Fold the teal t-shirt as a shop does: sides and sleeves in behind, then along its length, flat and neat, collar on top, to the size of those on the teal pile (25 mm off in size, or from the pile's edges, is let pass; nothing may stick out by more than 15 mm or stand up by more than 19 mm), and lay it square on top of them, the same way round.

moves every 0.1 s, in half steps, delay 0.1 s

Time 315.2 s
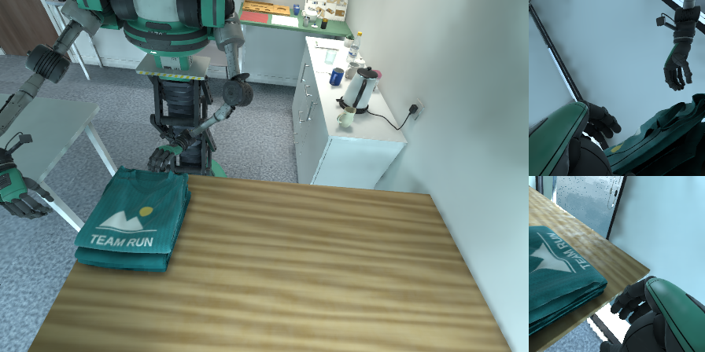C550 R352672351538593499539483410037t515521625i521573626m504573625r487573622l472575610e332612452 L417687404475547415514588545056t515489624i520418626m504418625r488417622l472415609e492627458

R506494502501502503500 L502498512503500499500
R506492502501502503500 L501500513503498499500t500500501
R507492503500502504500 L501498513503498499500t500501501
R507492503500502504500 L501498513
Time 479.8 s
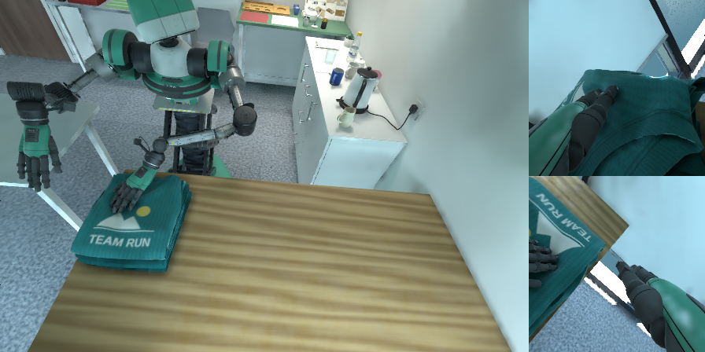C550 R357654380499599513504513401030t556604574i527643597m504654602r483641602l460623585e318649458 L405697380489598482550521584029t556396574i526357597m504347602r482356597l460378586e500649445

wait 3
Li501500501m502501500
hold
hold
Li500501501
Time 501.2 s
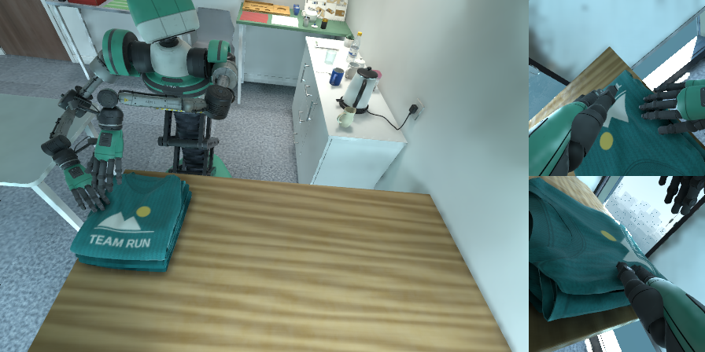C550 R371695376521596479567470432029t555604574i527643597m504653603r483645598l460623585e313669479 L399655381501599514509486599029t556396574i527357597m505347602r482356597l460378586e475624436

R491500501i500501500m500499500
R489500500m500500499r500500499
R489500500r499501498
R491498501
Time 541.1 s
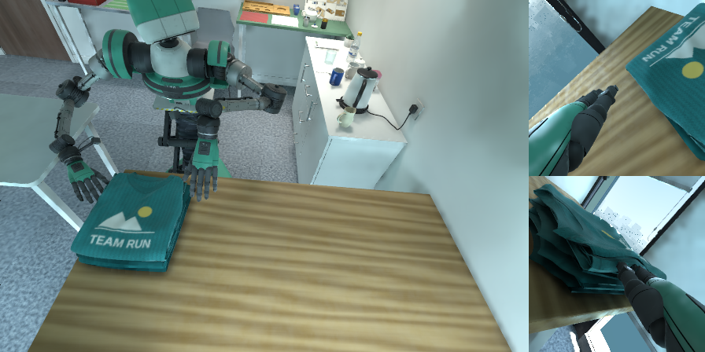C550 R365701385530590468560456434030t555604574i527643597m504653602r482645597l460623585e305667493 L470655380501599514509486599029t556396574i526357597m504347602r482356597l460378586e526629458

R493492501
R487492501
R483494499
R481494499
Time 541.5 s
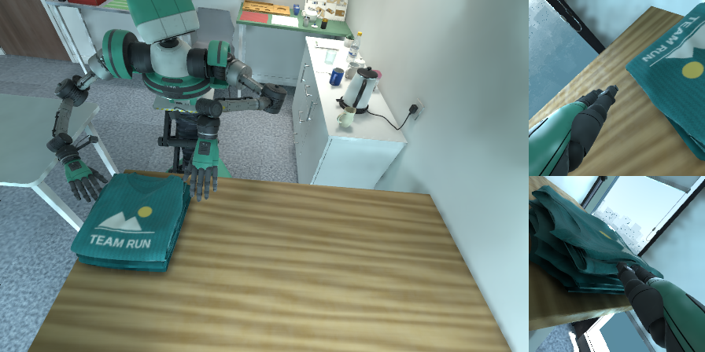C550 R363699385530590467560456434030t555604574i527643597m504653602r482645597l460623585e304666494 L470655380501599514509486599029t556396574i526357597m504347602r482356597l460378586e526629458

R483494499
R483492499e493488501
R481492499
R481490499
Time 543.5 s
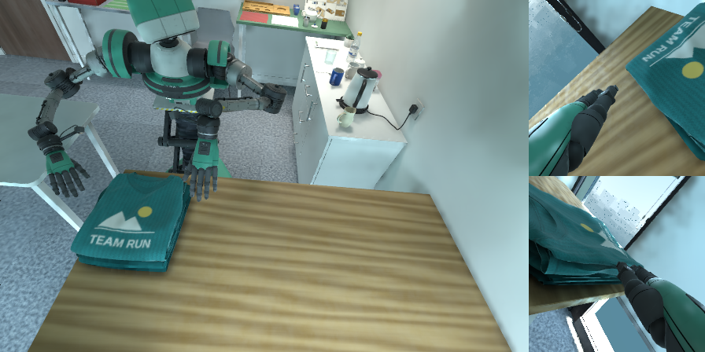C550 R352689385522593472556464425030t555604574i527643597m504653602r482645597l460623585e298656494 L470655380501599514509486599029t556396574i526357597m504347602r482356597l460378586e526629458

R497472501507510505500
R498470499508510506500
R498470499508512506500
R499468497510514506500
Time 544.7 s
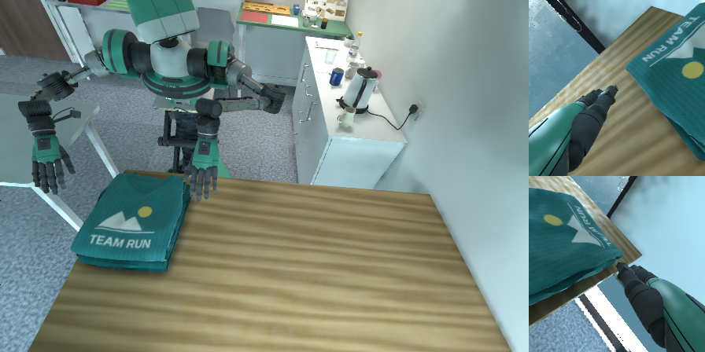C550 R352670384506599491532490406030t555604574i527643597m504653602r482645597l460623585e302652480 L470655380501599514509486599029t556396574i526357597m504347602r482356597l460378586e526629458

R507466492513516505500
R507468492513516505500
R507470492512514503500
R507470492512514503500
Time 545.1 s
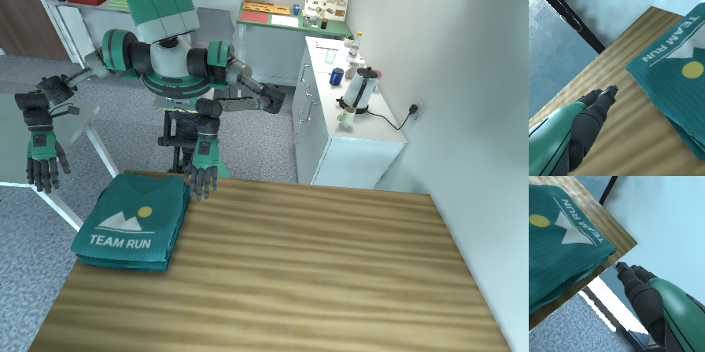C550 R353664382503600500521500402030t555604574i527643597m504653602r482645597l460623585e306651472 L470655380501599514509486599029t556396574i526357597m504347602r482356597l460378586e526629458

R508472490511514505500
R508474490511512505500
R509476493509512504500
R509476493507512503500
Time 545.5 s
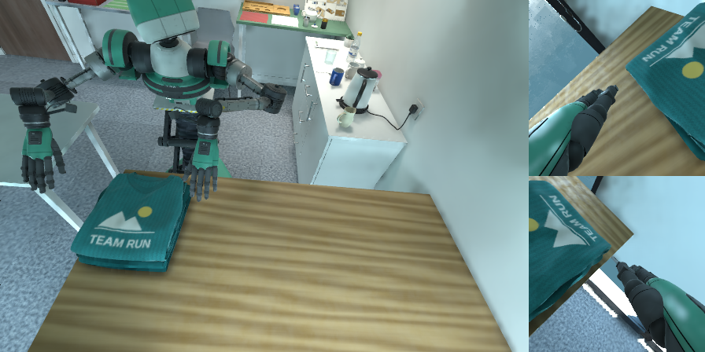C550 R355659381501600508512508401030t555604574i527643597m504653602r482645597l460623585e311649464 L470655380501599514509486599029t556396574i526357597m504347602r482356597l460378586e526629458

R509478495507510503500
R509480495507508503500
R509482495507508503500
hold
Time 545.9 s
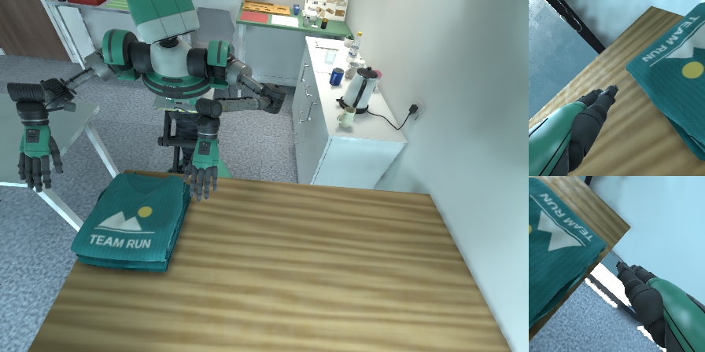C550 R357654380500599513505513401030t555604574i527643597m504653602r482645597l460623585e315646459 L470655380501599514509486599029t556396574i526357597m504347602r482356597l460378586e526629458

hold
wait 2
R500498500
R500498500 L497502501499502502500
L491508501497504501500
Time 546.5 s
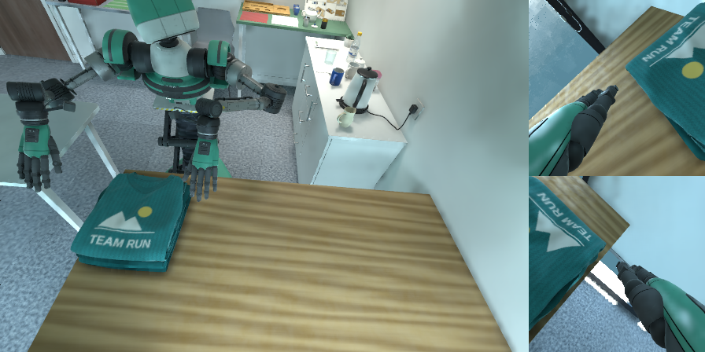C550 R357654380499599514504514401030t555604574i527643597m504653602r482645597l460623585e315646459 L470655380501599514509486599029t556396574i526357597m504347602r482356597l460378586e526629458

L487514501496506500500
L483518499495508502500
L483522499495510502500
L482524501493512501500
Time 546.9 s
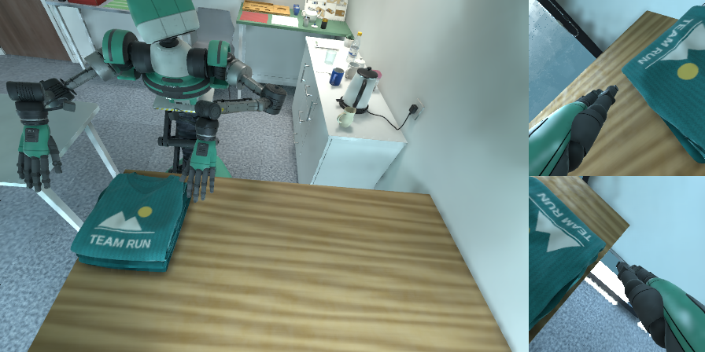C550 R357654380499599514505514401030t555604574i527643597m504653602r482645597l460623585e315646459 L467658380501599511514489598029t556396574i526357597m504347602r482356597l460378586e526631459

L480524501492512503500
L480526501492510503500
L480526502492512503500
L480528502492514503500
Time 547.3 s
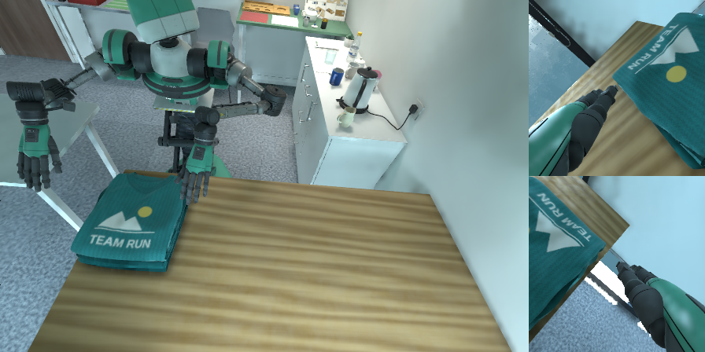C550 R357654380499599514505514401030t555604574i527643597m504653602r482645597l460623585e315646459 L463663379500600506522495597029t556396574i526357597m504347602r482356597l460378586e527634460

L480528501492514503500
L480528502490512503500
L480530502490514503500
L481530503490514503500
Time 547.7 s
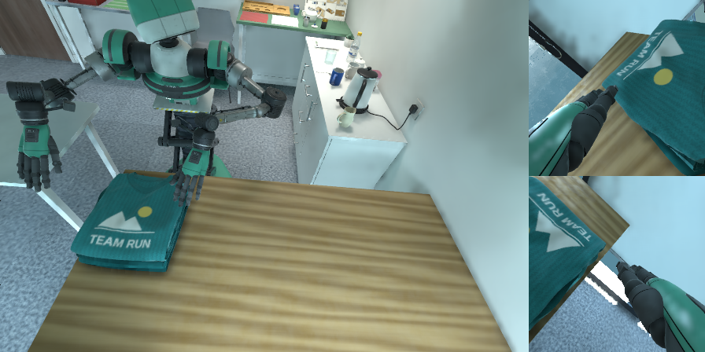C550 R357654380499599514505514401030t555604574i527643597m504653602r482645597l460623585e315646459 L459669379498600499531501595029t556396574i526357597m504347602r482356597l460378586e528637461

L481530503490516503500
L483530504490516503500
L483530504490516504500
L485530505490514504500
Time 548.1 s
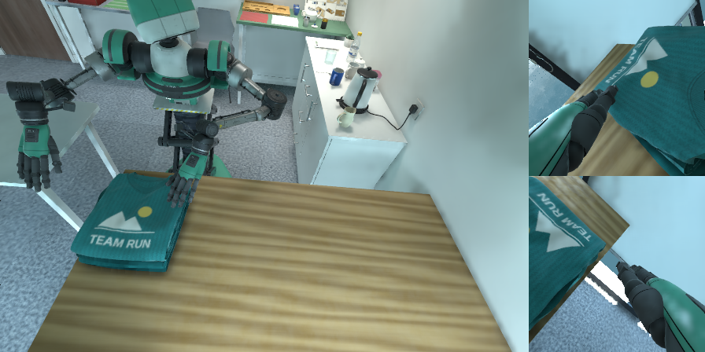C550 R357654380499599514505514401030t555604574i527643597m504653602r482645597l460623585e315646459 L455676380496600493541508591029t556396574i526357597m504347602r482356597l460378586e529640463

L486530503492514503500
L488530504492512503500
L487532505494510504500
L489530506497508503500
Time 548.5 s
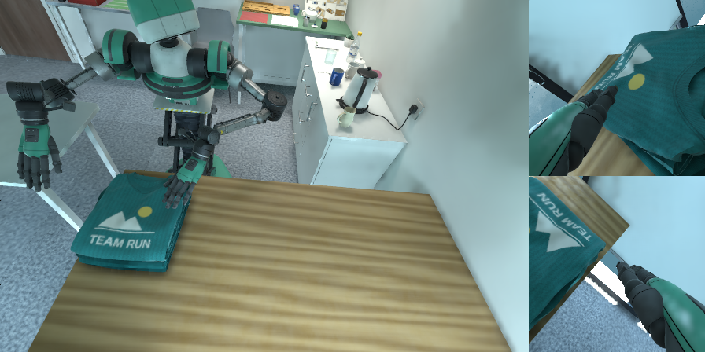C550 R357654380499599514505514401030t555604574i527643597m504653602r482645597l460623585e315646459 L452682380493599487549515586029t556396574i526357597m504347602r482356597l460378586e530643465

L491530507497508503500
L491528505495506502500e502504505
L493526506495506502500
L494522504497506503500
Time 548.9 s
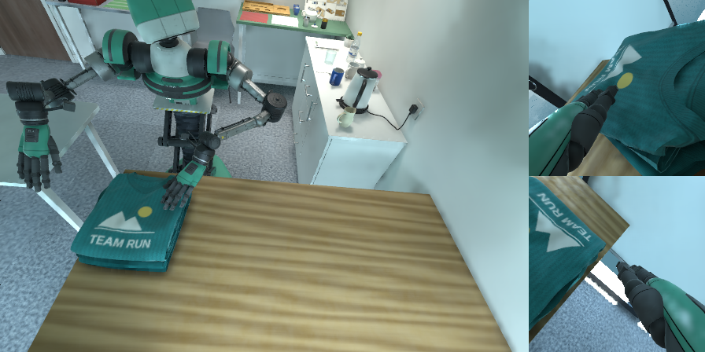C550 R357654380499599514505514401030t555604574i527643597m504653602r482645597l460623585e315645459 L450688381490598485553518583029t556396574i526357597m504347602r482356597l460378586e530644466

L494522504497506503500
L497518503497506501500
L497516501
L497514501
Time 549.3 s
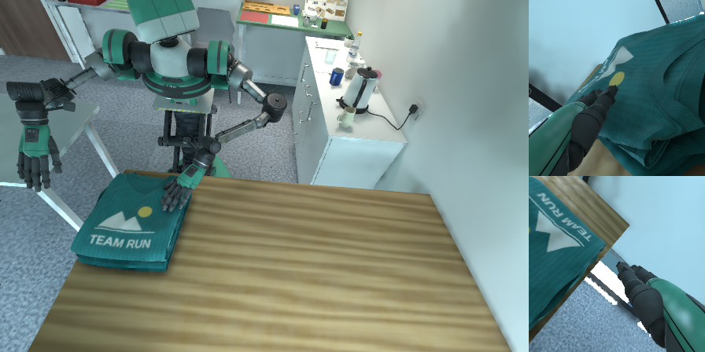C550 R357654380499599514505514401030t555604574i527643597m504653602r482645597l460623585e315646459 L449692381488598483556520580029t556396574i526357597m504347602r482356597l460378586e530646467

L497514501499500502500
L499512502
L499510502
L499508502
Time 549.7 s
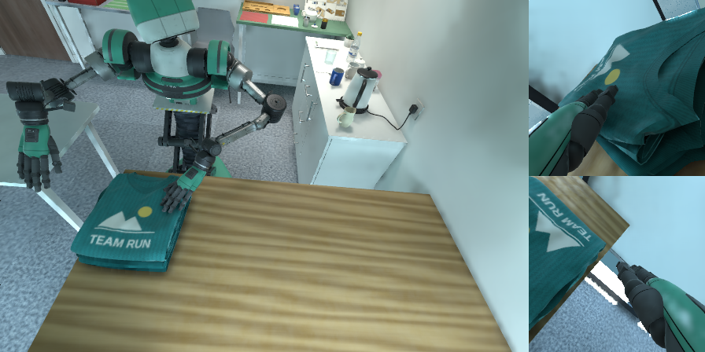C550 R357654380499599514505514401030t555604574i527643597m504653602r482645597l460623585e315646459 L449695381488598483556521580029t556396574i526357597m504347602r482356597l460378586e530647467

L498506499
L498506499
hold
hold
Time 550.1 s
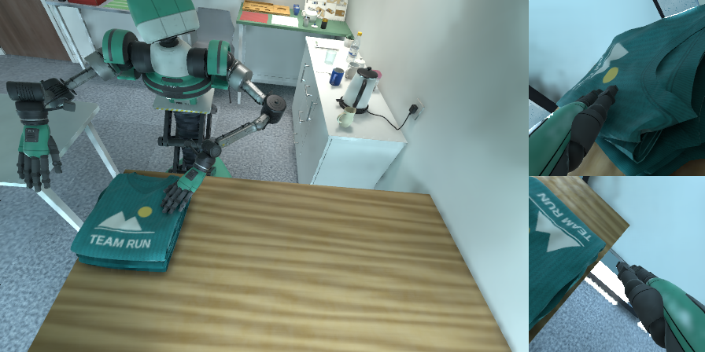C550 R357654380499599514505514401030t555604574i527643597m504653602r482645597l460623585e315646459 L448697381488598483556521580029t556396574i526357597m504347602r482356597l460378586e529647467

Lm501500500
hold
Lm501499500
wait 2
Lm500500499
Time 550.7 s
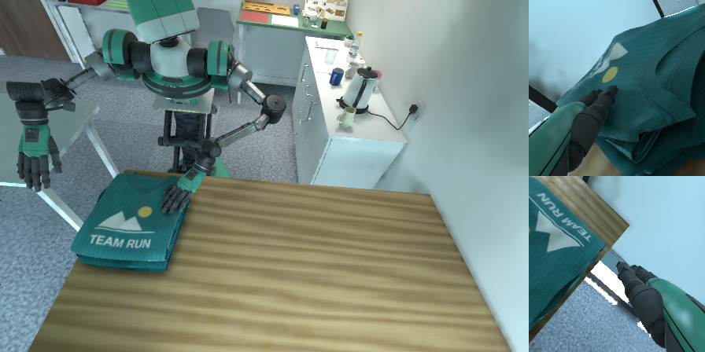C550 R357654380499599514505514401030t555604574i527643597m504653602r482645597l460623585e315646459 L448697381488598483556521580030t556396574i526357597m505346601r482356597l460378586e530647467

Lm500501500
hold
L497500501
L495502502
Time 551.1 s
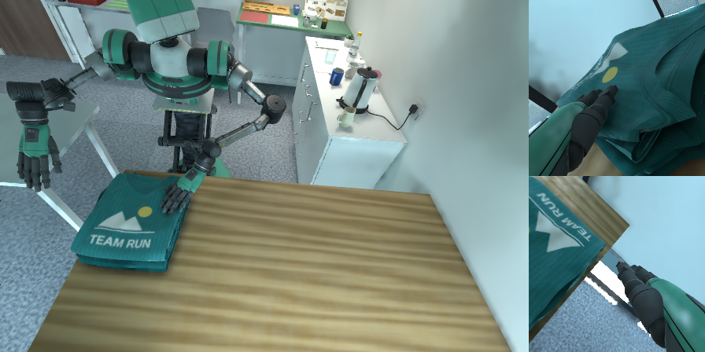C550 R357654380499599514505514401030t555604574i527643597m504653602r482645597l460623585e315646459 L448697381488598483556521580030t556396574i526357597m505346601r482356597l460378586e529647467

L493502501
L493500501
L493500501m500500501
L493500501
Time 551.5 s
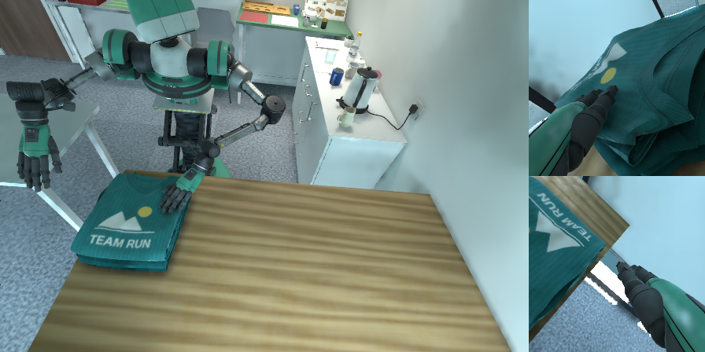C550 R357654380499599514505514401030t555604574i527643597m504653602r482645597l460623585e315646459 L447697382488598483556521580030t556396574i526357597m505346601r482356597l460378586e529648466

L491500501
L491500501m500501501
L491500501
L491500501
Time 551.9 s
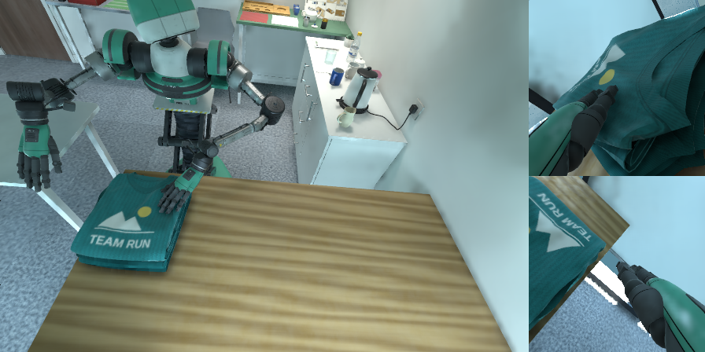C550 R357654380499599514505514401030t555604574i527643597m504653602r482645597l460623585e315646459 L445697382488598483556521580030t556396574i526357597m504346602r482356597l460378586e528649466

L493498501
L496496500
L496492500
L496488500
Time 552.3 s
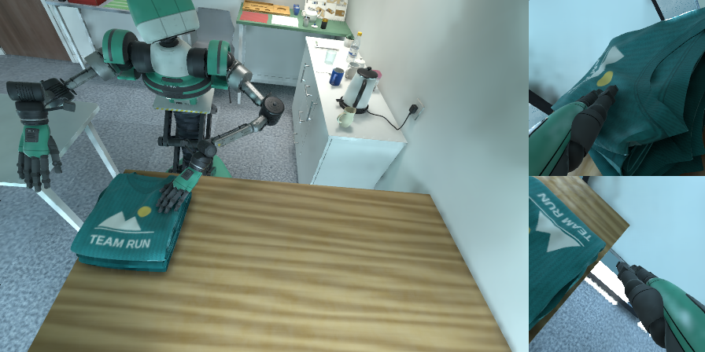C550 R357654380499599514505514401030t555604574i527643597m504653602r482645597l460623585e315646459 L444697382488598483556521580030t556396574i526357597m504347602r482356597l460378586e528649465

L497484501
L500484500
L500486500
L500492500
